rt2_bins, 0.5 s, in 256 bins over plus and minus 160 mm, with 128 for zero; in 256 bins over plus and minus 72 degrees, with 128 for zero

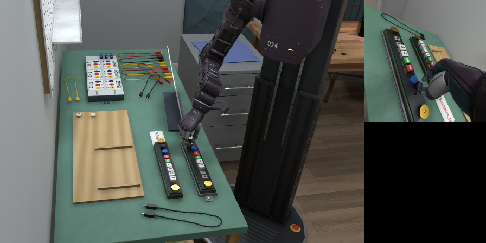R 343 -181 60, 0 0 -100, 99 -17 0, 5, tips 13 26 103, 14 51 104, 6 36 59, -8 33 52, -17 33 47. Base. Camera 1373 370 896, -73 -42 -54, -54 84 7

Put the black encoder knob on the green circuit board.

0 128 130 129 128 128 126 212 128 125 129 128 131 129 128 128 130 128 128 130 128 128 129 128 128 128
